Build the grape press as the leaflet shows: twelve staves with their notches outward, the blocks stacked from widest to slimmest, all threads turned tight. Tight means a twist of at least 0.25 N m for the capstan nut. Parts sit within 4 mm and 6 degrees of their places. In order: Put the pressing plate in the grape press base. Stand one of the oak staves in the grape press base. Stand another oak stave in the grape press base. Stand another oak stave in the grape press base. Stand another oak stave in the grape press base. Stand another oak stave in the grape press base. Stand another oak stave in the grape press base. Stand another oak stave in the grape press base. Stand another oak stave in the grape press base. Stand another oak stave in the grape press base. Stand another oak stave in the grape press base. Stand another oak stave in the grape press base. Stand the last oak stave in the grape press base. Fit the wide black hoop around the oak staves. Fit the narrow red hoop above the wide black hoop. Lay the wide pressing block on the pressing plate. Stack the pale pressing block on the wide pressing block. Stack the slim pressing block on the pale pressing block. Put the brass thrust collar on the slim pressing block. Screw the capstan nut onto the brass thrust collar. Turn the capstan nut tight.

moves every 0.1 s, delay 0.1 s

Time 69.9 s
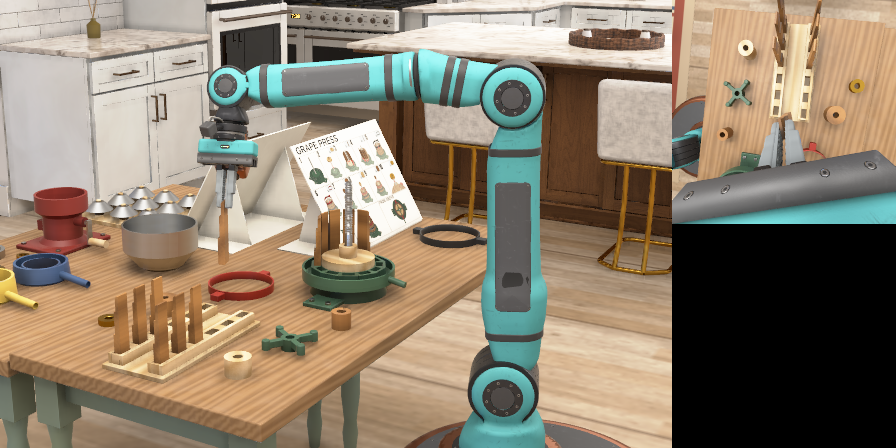C516 R447637760495594468401500514006

R562487551501475499500
R562488551501474499500
R562490552501474499500
R561498551501475499500
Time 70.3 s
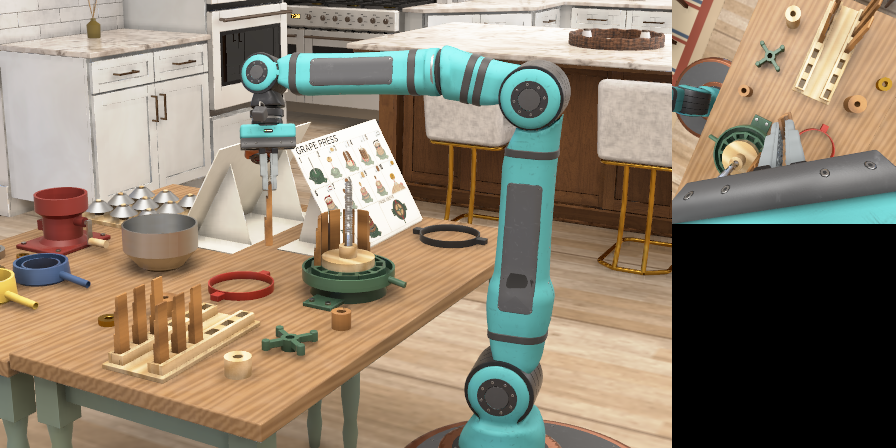C516 R468633778505595468401500483006

R559507550501476499500
R550522542501480499500
R539535532501484499500
R524542520501490499500
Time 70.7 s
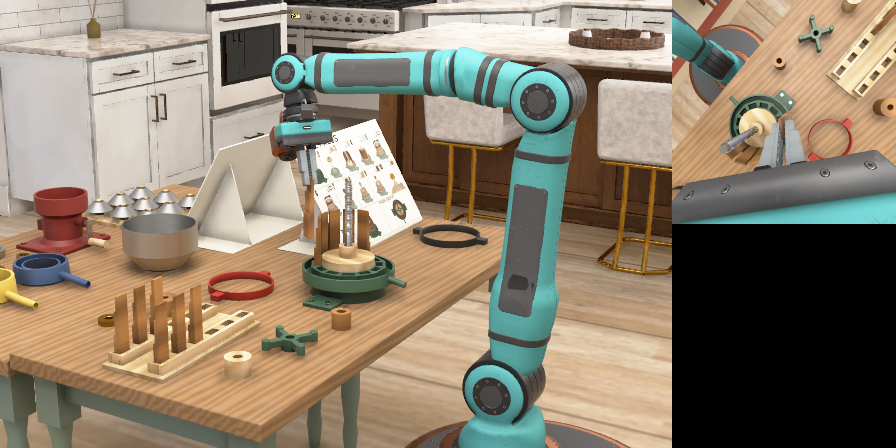C516 R487636795513595470409500458006

R513540510500494499500
R505532504
R502522501
R501512500
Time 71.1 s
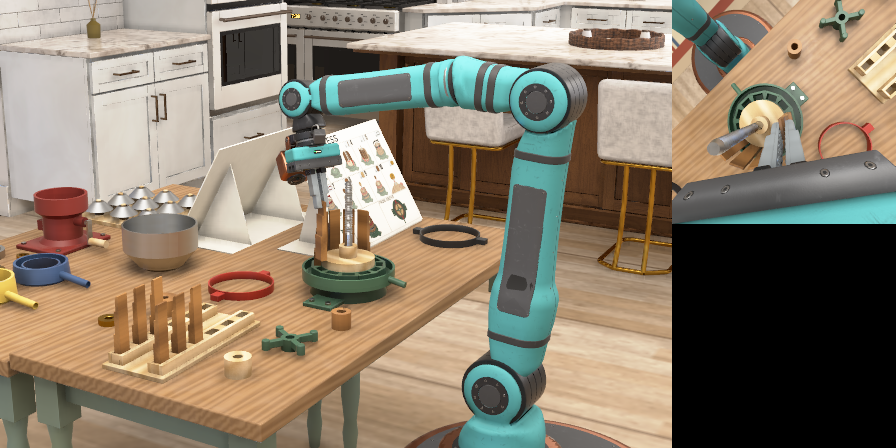C516 R492651799517594471413501451006

hold
hold
R501499499
hold
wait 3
